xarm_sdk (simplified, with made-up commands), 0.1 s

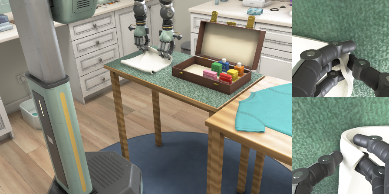R 550 -109 847, -1 0 -100, -100 -8 1, 0, tips 0 -5 142, 23 26 147, 0 13 148, -23 26 147. L 534 86 844, -1 0 -100, 100 7 -1, 0, tips 0 15 142, 23 10 142, 0 -2 147, -23 9 142. Base. Camera -583 -1195 1462, 57 66 -49, 73 -68 -8
right.set_servo_cartesian([549.7, -109.4, 846.9, 179.6, 0.2, -85.2])
right.set_gripper_position(2)
right.move_thumb(0.0, -5.3, 142.4)
right.move_index(23.0, 26.3, 146.5)
right.move_middle(0.0, 12.8, 148.1)
right.move_ring(-23.0, 26.4, 146.8)
left.set_servo_cartesian([534.5, 86.1, 844.0, -179.2, -0.3, 94.2])
left.set_gripper_position(0)
left.move_thumb(0.0, 14.8, 142.3)
left.move_index(23.0, 10.5, 141.6)
left.move_middle(0.0, -2.1, 146.8)
left.move_ring(-23.0, 9.2, 142.0)
base.move(0.0, 0.0, 0.0)

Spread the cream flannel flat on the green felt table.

right.set_servo_cartesian([579.4, -108.0, 838.3, 179.6, 0.2, -85.2])
right.set_gripper_position(0)
right.move_thumb(0.0, 0.6, 139.7)
right.move_index(23.0, 25.7, 146.5)
right.move_middle(0.0, 1.5, 143.8)
right.move_ring(-23.0, 26.6, 146.9)
left.set_servo_cartesian([563.8, 86.4, 835.4, -179.6, -0.1, 94.7])
left.move_thumb(0.0, 2.9, 136.7)
left.move_index(23.0, 10.6, 141.7)
left.move_middle(0.0, 10.7, 140.5)
left.move_ring(-23.0, 10.2, 141.8)
base.move(0.0, 0.1, 0.0)
